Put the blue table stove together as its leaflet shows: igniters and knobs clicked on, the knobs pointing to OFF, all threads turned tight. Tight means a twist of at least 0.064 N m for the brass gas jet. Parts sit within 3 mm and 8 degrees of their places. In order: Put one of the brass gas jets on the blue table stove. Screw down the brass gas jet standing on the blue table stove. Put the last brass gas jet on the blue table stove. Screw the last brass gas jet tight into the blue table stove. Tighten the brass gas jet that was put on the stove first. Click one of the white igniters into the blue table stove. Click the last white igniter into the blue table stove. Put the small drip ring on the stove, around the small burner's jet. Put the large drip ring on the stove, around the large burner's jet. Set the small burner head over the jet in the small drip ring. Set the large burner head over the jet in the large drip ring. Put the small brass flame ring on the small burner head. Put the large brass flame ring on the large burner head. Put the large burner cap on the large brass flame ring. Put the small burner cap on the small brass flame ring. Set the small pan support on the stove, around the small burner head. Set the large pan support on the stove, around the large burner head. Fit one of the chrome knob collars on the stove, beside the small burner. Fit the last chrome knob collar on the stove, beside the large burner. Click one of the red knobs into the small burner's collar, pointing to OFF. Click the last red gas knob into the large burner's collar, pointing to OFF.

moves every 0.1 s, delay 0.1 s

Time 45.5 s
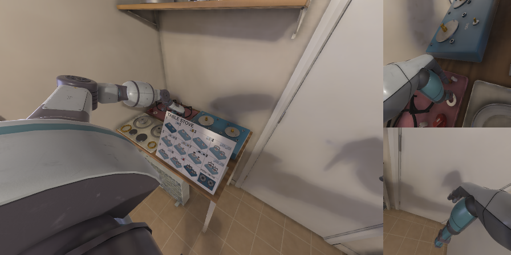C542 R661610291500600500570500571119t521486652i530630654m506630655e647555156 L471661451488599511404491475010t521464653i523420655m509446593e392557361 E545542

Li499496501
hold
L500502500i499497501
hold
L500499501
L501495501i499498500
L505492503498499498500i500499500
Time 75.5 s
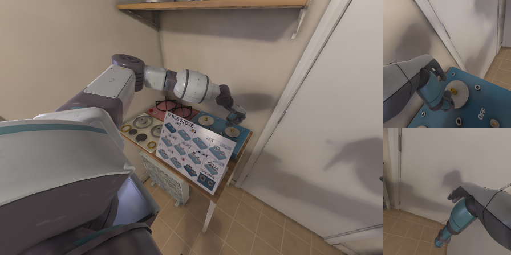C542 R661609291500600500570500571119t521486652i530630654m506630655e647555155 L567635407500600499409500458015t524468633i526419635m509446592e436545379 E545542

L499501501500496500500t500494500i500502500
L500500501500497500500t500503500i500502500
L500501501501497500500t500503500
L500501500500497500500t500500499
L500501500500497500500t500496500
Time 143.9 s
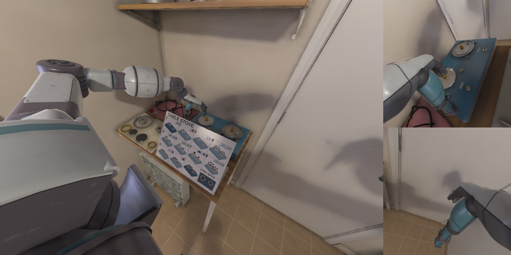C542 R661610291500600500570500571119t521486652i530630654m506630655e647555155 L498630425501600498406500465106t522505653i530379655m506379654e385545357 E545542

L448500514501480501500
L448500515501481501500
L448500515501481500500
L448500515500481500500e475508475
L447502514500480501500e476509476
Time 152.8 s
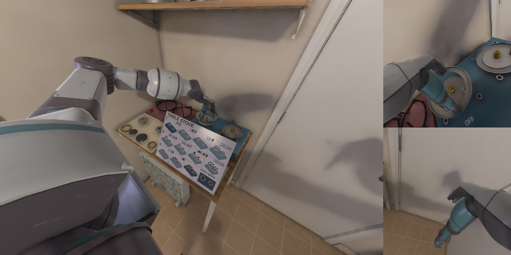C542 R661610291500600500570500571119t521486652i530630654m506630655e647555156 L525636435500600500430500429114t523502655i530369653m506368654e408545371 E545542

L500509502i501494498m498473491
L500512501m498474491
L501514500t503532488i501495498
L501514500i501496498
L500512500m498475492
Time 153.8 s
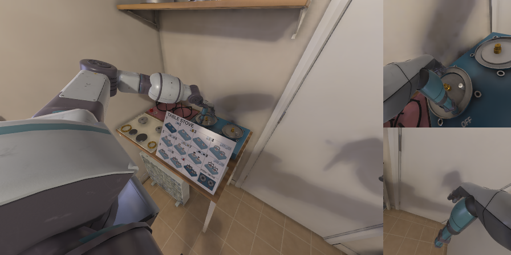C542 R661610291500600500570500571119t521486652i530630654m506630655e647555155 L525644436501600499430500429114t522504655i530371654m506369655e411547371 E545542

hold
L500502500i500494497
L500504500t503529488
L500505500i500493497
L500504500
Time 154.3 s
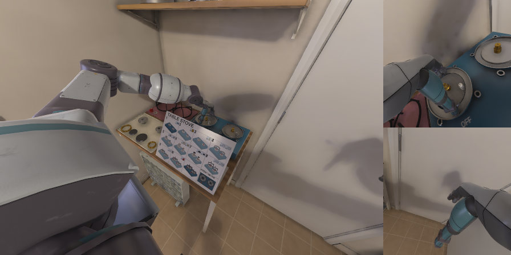C542 R661610291500600500570500571119t521486652i530630654m506630655e647555155 L525645436501600499430500429113t521505654i530372654m505371655e411547372 E545542

L500504500t503528489i500492497
L500504499m498473491
L500504499t502527489
L500503500
L500502500t503527490i500493497m499474492
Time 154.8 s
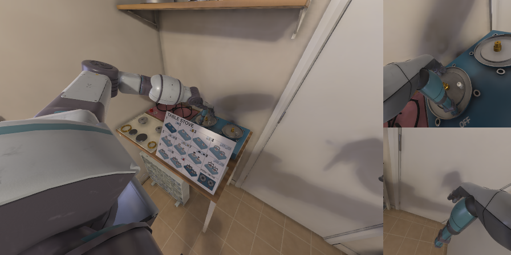C542 R661610291500600500570500571119t521486652i530630654m506630655e647555155 L525647435501600499430500429113t521504655i530371654m505369654e411548372 E545542

L500501500t503527490
Lt503526490
hold
L500501500t503525490i501492497
L500500500500500500500t503524491m499475492
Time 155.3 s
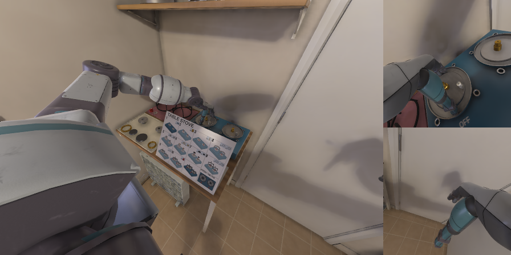C542 R661610291500600500570500571119t521486652i530630654m506630655e647555156 L525647436501600498430499429113t520504655i530371654m506369654e412548372 E545542

hold
Lt503525491
Lm498477493
Li500494498
Li500495498
Lt503518494i500499500m499484496
Lt501507498i500507502m500501500
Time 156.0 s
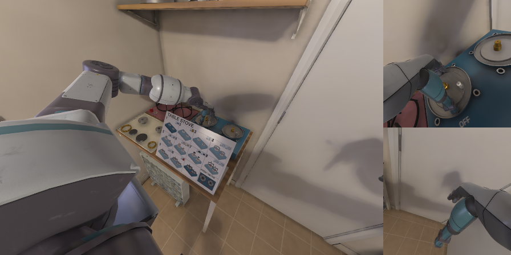C542 R661610291500600500570500571119t521486652i530630654m506630655e647555156 L525647435500600498430499429114t520502655i530369653m506367654e412548372 E545542

L500499500t501505498i500508501m500506500
Li500505501m500506500
L499500500t500502499i500497499m500505500
L499500500t500504499i500501500m500501500
L499498500t500499501i500505501m500502501
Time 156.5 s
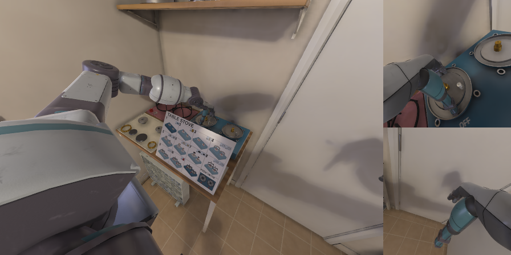C542 R661610291500600500570500571119t521486652i530630654m506630655e647555155 L525647436501600498430499429110t521504654i530374654m506374654e411548372 E545542

L499494499
L499491499
L500492500t500499500i500502500m500501500
Lt500498500i500502500
Lt500506498i500498499
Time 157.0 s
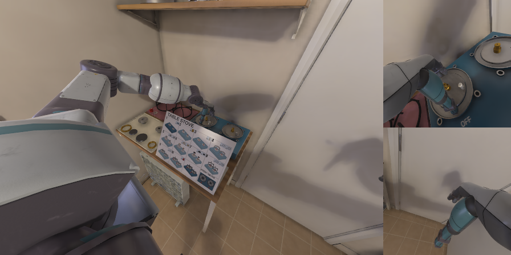C542 R661610291500600500570500571119t521486652i530630654m506630655e647555156 L525644436501600498430499429103t521502655i530380655m506376655e411548372 E545542

Lt500502500i500500499m500501500
Lt500488502i500508501m500505500
L499496500t500500499i500501500m500501500
L495485500500501500500t500500498i500502499m500503499
L487475500t500501498i500503499m500505500
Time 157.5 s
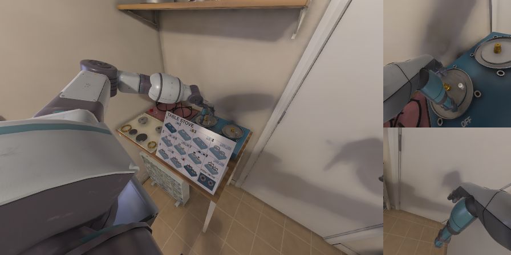C542 R661610291500600500570500571119t521486652i530630654m506630655e647555155 L525644435501600498430499429095t521497656i530385656m506379655e410547371 E545542

L471475501t500494499i500508500m500509500
L455483501500501500500t500491500i500509500m500510500
L445492502t500490500i500505500m500511500
L443496502500502500500t500496500i500504500m500505500
L443499502t500497500i500504500m500505500
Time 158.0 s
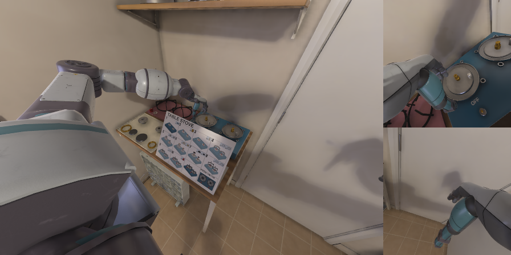C542 R661610291500600500570500571119t521486652i530630654m506630655e647555156 L509635436501600499428500430080t522492653i530393655m506391655e395546364 E545542

L444501501499502500500t500497500i500504500m500504500
L444501501499502500500
L443500501t500495500i500504500
L443500502500501500500t500501500i500501500
L444502500500502500500t500500499i500499500
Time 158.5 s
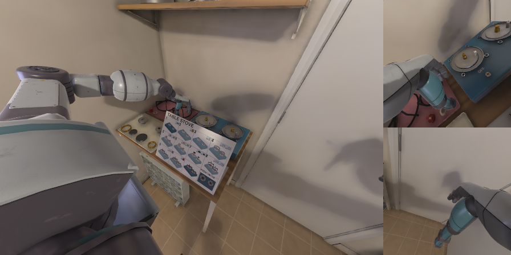C542 R661610291500600501570500571119t521486652i530630654m506630655e647555155 L478634436501600499426500432068t522486653i530399655m506397655e374546348 E545542

L445508496t500501500e473503473
L447513491500501501500t500499500i500499500e474505472
L450520486500501501500e476505472
L455520483500502500500e479504474
L460527480
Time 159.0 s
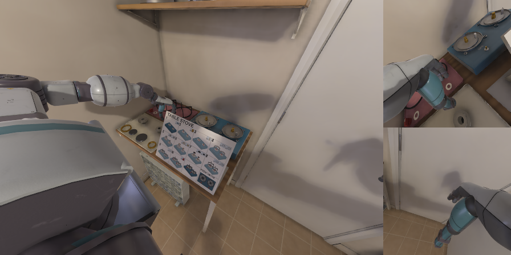C542 R661610292500600501570499571119t521486652i530630654m506630654e647555156 L451640433501600500424501435069t522487653i530397655m506397655e362548334 E545542

L469523483
L478517487
L485513490
L493507495
hold
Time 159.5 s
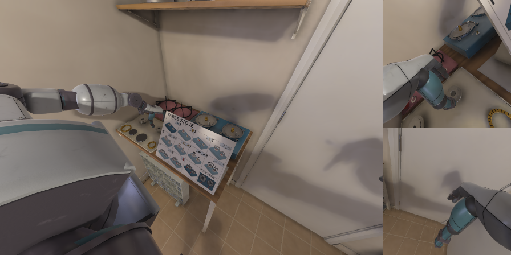C542 R661610291500600500570500571119t521486652i530630654m506630655e647555155 L438649425501600500424500435069t522487653i530397655m506397655e357548327 E545542

hold
L500510501500501501500
L499521501
L500527500
L500525500
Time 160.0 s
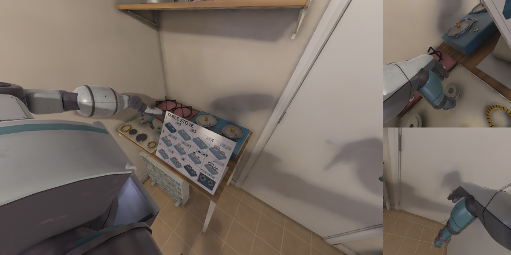C542 R661610291500600500570500571119t521486652i530630654m506630655e647555155 L438655425500600499423500436069t522487653i530397655m506397655e359548330 E545542

L500518500
L500512500
hold
L499502500
hold
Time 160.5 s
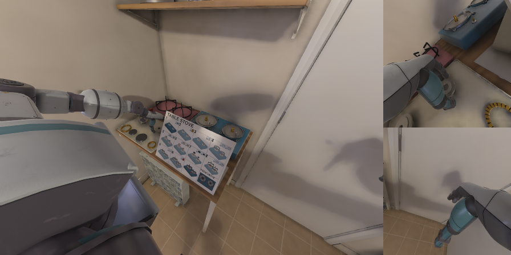C542 R661610291500600500570500571119t521486652i530630654m506630655e647555155 L438662425500600499423500436069t522487653i530397655m506397655e360548332 E545542

Lt500497500i500503500m500504500
Lt500493500i500507500m500507500
Lt500490500i500510500m500510500
Lt500490500i500506500m500505500
Lt500497500i500505500m500506500
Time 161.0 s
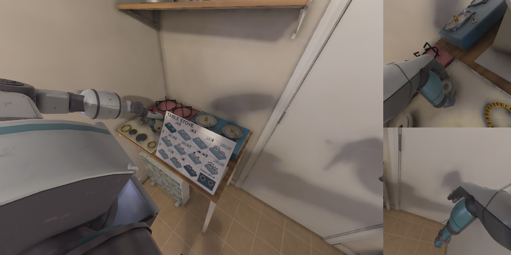C542 R661610291500600500570500571119t521486652i530630654m506630655e647555155 L438662425500600499423500436053t522479653i530406655m506405655e360548332 E545542

Lt500500499i500501500m500502500
Lt500495499i500505499m500504499
Lt500487498i500507499m500504498
Lt500486498i500508499
Lt501485498i500509499m500506499
hold
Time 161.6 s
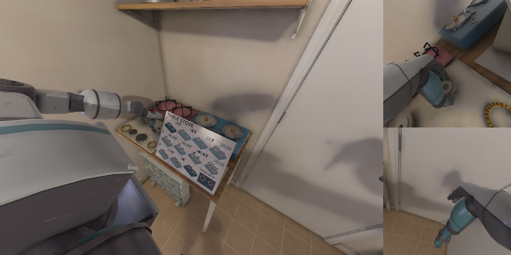C542 R661610291500600500570500571119t521486652i530630654m506630655e647555155 L438662425500600499423500436050t521478653i530408655m506407654e361548332 E545542

hold
hold
L507489501500501500500
L514477501500502500500e497501496
L521464502500503500500
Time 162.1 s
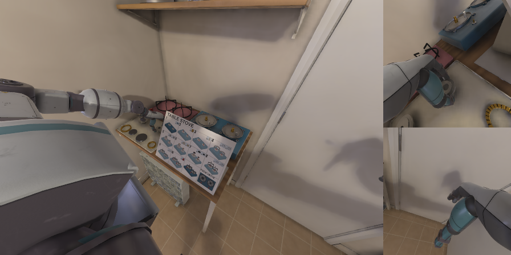C542 R661610291500600500570500571119t521486652i530630654m506630655e647555155 L440659425500600500423500437050t521478653i530408655m506408655e361548332 E545542

L524457502500503500500
L528453502499504500500
L531453502499504500500
L537458501500505500500
L542466498500505500500
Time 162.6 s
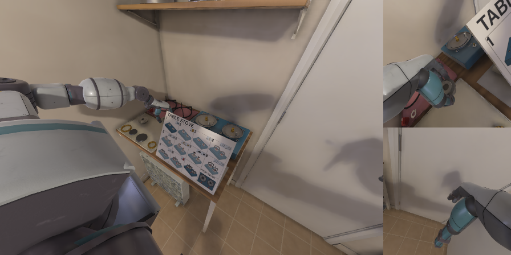C542 R661610291500600500570500571119t521486652i530630654m506630655e647555156 L455636427500600500418500442050t521478653i530408655m506408655e361547333 E545542

L548475495500505500500
L553483492500505500500
L555490491500505500500
L555495490500505500500
L555498490500505499500
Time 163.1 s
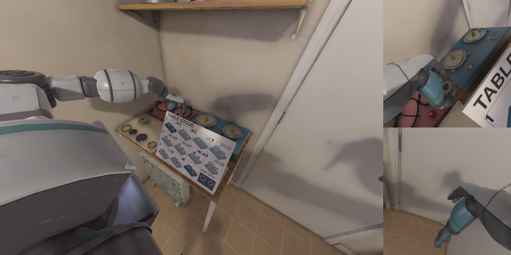C542 R661610291500600500570500571119t521486652i530630654m506630655e647555156 L481627423499600500414499450050t521478653i530408655m506408655e371546345 E545542

L555500489500506500500
L555500489500506500500
L556499489500505500500
L556500489500505499500e536496527
L556500488500505499500
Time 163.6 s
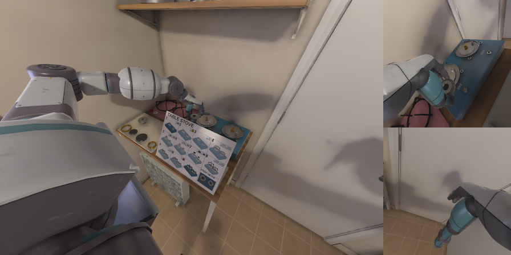C542 R661610291500600500570500571119t521486652i530630654m506630655e647555155 L506627418499600499410499457050t521478653i530408655m506408655e383546356 E545542

L555498489501506499500
L555499488500505500500
L554500489500505500500
L555500489500505500500e544496521
L555500489500505499500e546496519
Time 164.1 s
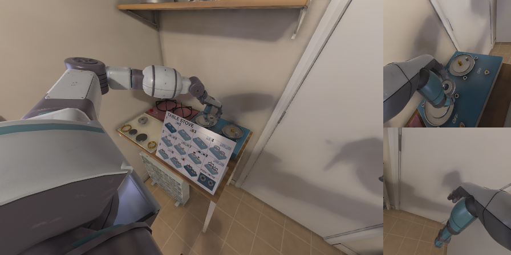C542 R661610291500600500570500571119t521486652i530630654m506630655e647555155 L536628412499600499406499467050t521478653i530408655m506408655e408544370 E545542

L555499490501504499500e546497517
L552500489501504500500e545499515
L548502490500504500500e543500513
L541504492
L532506494501502499500
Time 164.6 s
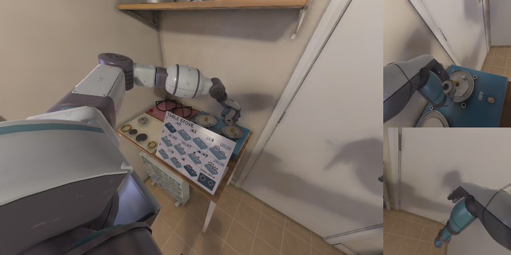C542 R661610291500600500570500571119t521486652i530630654m506630655e647555155 L560628408499600499404499473050t521478653i530408655m506408655e426543377 E545542

L519511495
L509512497
L503507499
hold
L500500501
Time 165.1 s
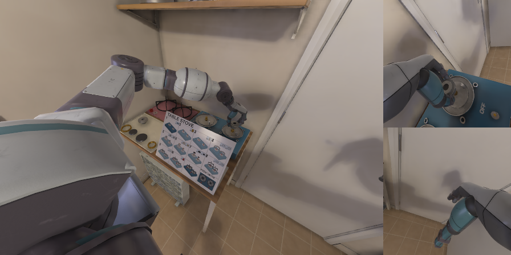C542 R661610291500600500570500571119t521486652i530630654m506630655e647555155 L567632406500600500403500474050t521478653i530408655m506408655e436545379 E545542

hold
hold
L500501500499500500500
L500502500
L500504500499500501500
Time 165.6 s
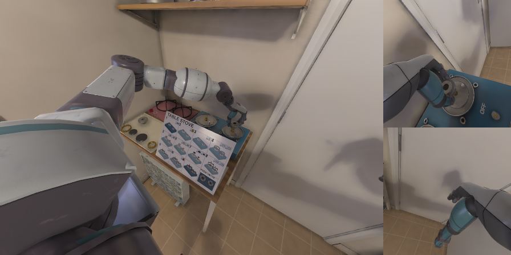C542 R661610291500600500570500571119t521486652i530630654m506630655e647555155 L567633406500600499403499474050t521478653i530408655m506408655e436545379 E545542

L500505500
L500505500
L500505500
L500504500
L500504500
